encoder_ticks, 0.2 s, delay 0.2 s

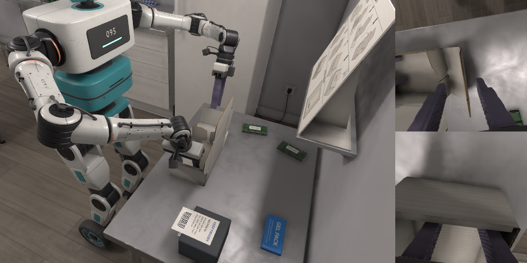R joints 82 34 -104 86 100 -56 -45, 491 -86 18, -1 36 -93, -100 -4 0, 56. L joints 70 49 -67 98 91 -83 49, 486 170 137, 3 -36 -93, -5 93 -36, 50. Torso joints 393. Base. Camera 770 -697 741, -29 71 -64, 91 42 5
2985,2431,862,3031,3186,1416,1536,56,2846,2600,1288,3164,3086,1101,2610,50,393,0,0,2048

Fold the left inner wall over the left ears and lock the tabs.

2969,2422,856,3020,3180,1429,1532,56,2648,2752,1395,3093,3313,1268,2284,50,392,0,0,2048
